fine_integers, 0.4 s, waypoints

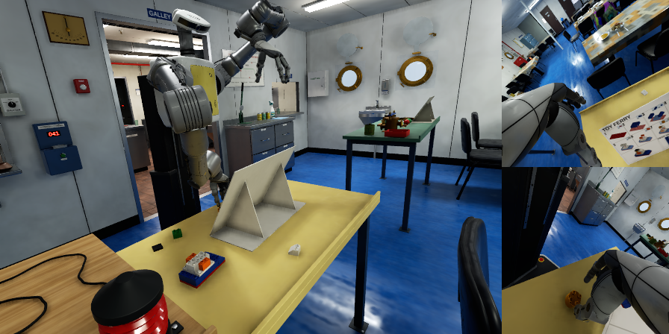R 210 -151 58, -1 3 -100, -10 99 3, 30, tips 13 19 133, 16 82 135, 7 47 80, -10 44 71. L 433 -42 542, -9 5 -99, -97 21 10, 104, tips 9 10 133, 25 -112 135, 6 -113 135, -11 -113 131. Base. Camera 683 -1054 477, -32 91 -27, 95 31 -8
21001,-15142,5818,1558,-31331,-476,2963,1337,1851,13348,1611,8199,13516,715,4669,8037,-1035,4382,7108,43256,-4182,54163,19408,-24128,-1501,10370,877,991,13309,2491,-11246,13485,648,-11257,13531,-1138,-11320,13130,0,0,0

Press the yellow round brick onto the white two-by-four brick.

20946,-15398,2269,1563,-31400,-545,2999,1344,1857,13341,1613,8201,13514,716,4670,8047,-1043,4396,7076,43228,-4203,54172,19408,-24130,-1499,10370,877,990,13309,2491,-11247,13484,648,-11253,13532,-1138,-11320,13130,1,1,-1
